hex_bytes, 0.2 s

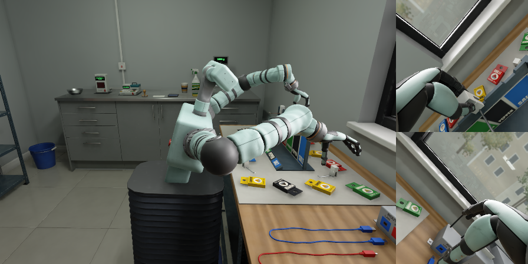R 446 317 669, 39 92 0, 92 -39 -1, 81, tips 13 -10 103, 18 89 104, 3 90 105. L 498 275 1110, 0 100 0, -100 0 2, 15, tips 14 -25 104, 17 -52 106, 4 -52 105. Base. Camera 538, 0 33 94, 100 0 0

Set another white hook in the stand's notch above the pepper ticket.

8008008008008008000008008008008008008008008008007F97FE809800800800FEF800800800800800800800800800800800800
